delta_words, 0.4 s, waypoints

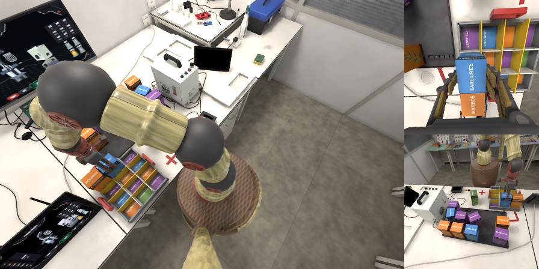R -475 799 235, 0 100 -1, 79 -1 -61, 64. Base. Camera 955, 0 89 45, 100 -1 0

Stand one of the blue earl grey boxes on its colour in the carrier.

R down 8 tipaway 0 close 3 B500500500
